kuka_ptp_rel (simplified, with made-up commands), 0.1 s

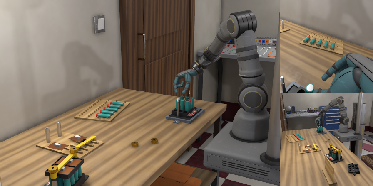R joints -13 8 -58 123 63 65 -71, 397 -96 104, -4 54 -84, 100 5 -1, 12, tips 13 22 104, 13 56 106, 6 38 57. Torso joints 461. Base. Camera -227 1263 573, 50 -81 -30, -86 -52 -3

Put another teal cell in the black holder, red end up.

PTP_REL {A1 -2.31, A2 -1.21, A3 2.86, A4 -0.69, A5 -5.30, A6 -8.14, A7 9.92}
GRIP(12.5)
SET_middle({middle_x -1.0, middle_y 1.0, middle_z -1.3})
